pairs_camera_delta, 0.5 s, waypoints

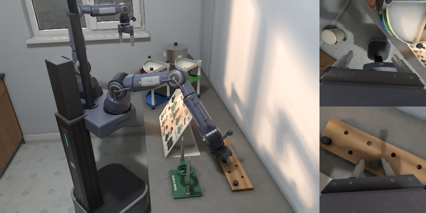R 334 269 1340, 41 61 68, 60 38 -70, 46. L -229 -445 1806, 3 87 49, 72 32 -62, 110. Base. Camera 936, -3 -87 -49

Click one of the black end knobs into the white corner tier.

R: position x=+1 y=+0 z=+1 rotation rx=-0.3 ry=+0.0 rz=+0.1 grip=-46 | L: position x=+0 y=+0 z=+0 rotation rx=+0.0 ry=+0.0 rz=-0.1 | base forward=+0 left=+0 turn_left=-0.1
